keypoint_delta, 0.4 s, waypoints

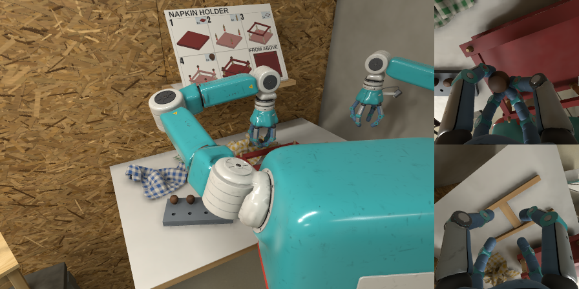R 524 430 912, 0 100 0, -79 1 -61, 51, tips 0 -32 123, 32 0 123, 0 32 123, -32 0 123. L 131 432 767, 0 100 -2, 69 2 72, 5, tips 0 10 120, 29 0 125, 0 -8 119, -3 0 117. Base. Camera 603, -2 49 87, 100 4 0

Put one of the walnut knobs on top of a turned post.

R500500500497499497504499502t500500500i500500500m500500500r500500500 L605501587496501497503501505t502492495i459501473m510510495r511501492 B500500500
